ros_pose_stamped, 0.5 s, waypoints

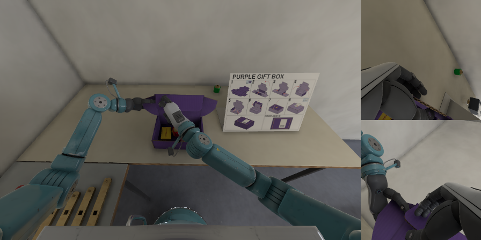R 521 71 968, 72 46 -51, 43 27 86, 33, tips 15 22 125, 21 65 124, 5 75 125. L 581 116 953, 10 -100 0, -58 -6 81, 29, tips 15 -26 124, 21 -67 125, 4 -72 126. Base. Head 0 50. Camera 154 -1 1334, 64 0 -77, 0 -100 0
right_pose: {position: {x: 0.5211, y: 0.0713, z: 0.9677}, orientation: {x: 0.418, y: 0.763, z: 0.433, w: 0.236}}
right_gripper: {position: 0.0333}
right_thumb: {thumb_x: 0.0154, thumb_y: 0.0221, thumb_z: 0.1246}
right_index: {index_x: 0.0210, index_y: 0.0653, index_z: 0.1242}
right_middle: {middle_x: 0.0047, middle_y: 0.0754, middle_z: 0.1255}
left_pose: {position: {x: 0.5806, y: 0.1156, z: 0.9526}, orientation: {x: 0.683, y: -0.182, z: 0.249, w: 0.662}}
left_gripper: {position: 0.0290}
left_thumb: {thumb_x: 0.0146, thumb_y: -0.0256, thumb_z: 0.1238}
left_index: {index_x: 0.0213, index_y: -0.0673, index_z: 0.1248}
left_middle: {middle_x: 0.0042, middle_y: -0.0720, middle_z: 0.1257}
base: {forward: 0.0000, left: 0.0000, turn_left: 0.000}
head: {pan: 0.000, tilt: 0.873}

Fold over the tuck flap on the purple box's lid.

right_pose: {position: {x: 0.5141, y: 0.0721, z: 0.9407}, orientation: {x: 0.404, y: 0.739, z: 0.473, w: 0.258}}
right_gripper: {position: 0.0324}
right_thumb: {thumb_x: 0.0156, thumb_y: 0.0220, thumb_z: 0.1247}
right_index: {index_x: 0.0211, index_y: 0.0707, index_z: 0.1252}
right_middle: {middle_x: 0.0041, middle_y: 0.0679, middle_z: 0.1249}
left_pose: {position: {x: 0.5798, y: 0.1230, z: 0.9514}, orientation: {x: 0.683, y: -0.181, z: 0.244, w: 0.664}}
left_gripper: {position: 0.0359}
left_thumb: {thumb_x: 0.0147, thumb_y: -0.0199, thumb_z: 0.1251}
left_index: {index_x: 0.0213, index_y: -0.0717, index_z: 0.1253}
left_middle: {middle_x: 0.0044, middle_y: -0.0715, middle_z: 0.1251}
base: {forward: -0.0001, left: 0.0000, turn_left: 0.000}
head: {pan: 0.003, tilt: 0.873}
